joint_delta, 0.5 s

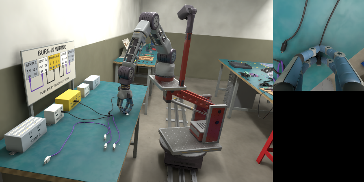R joints -44 47 101 0 32 -155, 689 395 16, 0 0 -100, -94 -33 0, 0, tips 18 -2 147, 18 8 147, -18 13 145, -18 -12 145. Torso joints 409. Base. Camera 904 1536 570, -23 -91 -34, -97 22 6

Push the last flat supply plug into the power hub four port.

R500508497504495497501t500486500i500508499m500503501r500496501
